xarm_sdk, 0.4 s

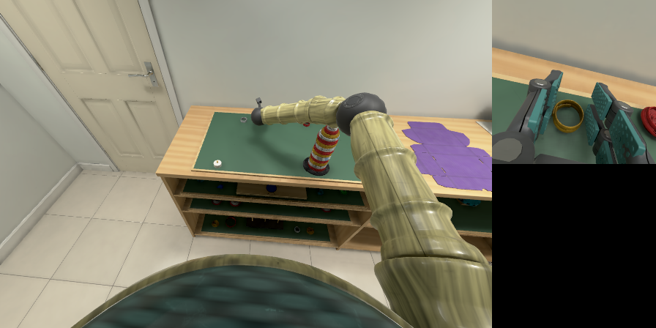R 1119 -10 54, 88 -7 -46, -8 -100 -1, 40. Base. Camera 130 6 687, 67 6 -74, 8 -100 0
arm.set_servo_cartesian([1118.8, -9.8, 54.3, -179.0, -62.4, -5.5])
arm.set_gripper_position(302)
base.move(0.0, 0.0, 0.0)

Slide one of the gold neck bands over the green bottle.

arm.set_servo_cartesian([1118.0, -9.0, 101.3, -178.9, -62.4, -5.5])
arm.set_gripper_position(291)
